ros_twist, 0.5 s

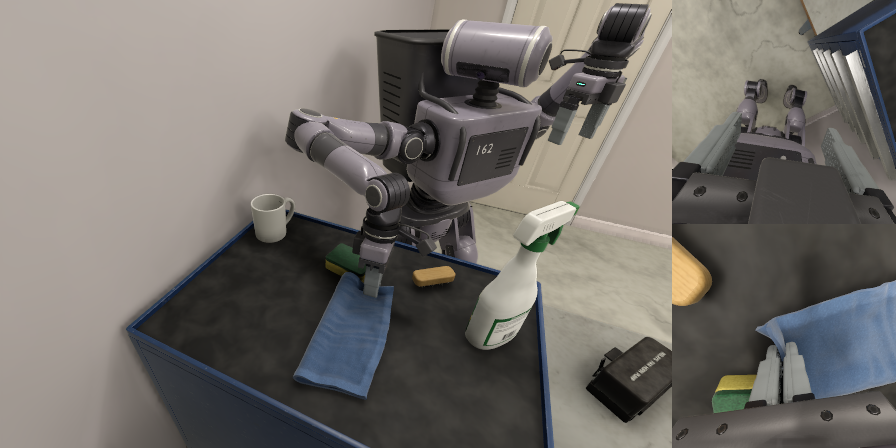R 365 -518 977, 9 -9 -99, 70 -70 13, 8. L 340 -23 1224, 0 0 -100, 0 -100 0, 94. Camera 758 -800 1467, -73 36 -58, 42 91 3

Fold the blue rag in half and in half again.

right_twist: {linear: {x: 0.004, y: -0.002, z: -0.001}, angular: {x: 0.01, y: 0.00, z: 0.00}}
right_gripper: {position: 0.008}
left_twist: {linear: {x: 0.000, y: 0.000, z: 0.000}, angular: {x: 0.00, y: 0.00, z: 0.00}}
left_gripper: {position: 0.094}
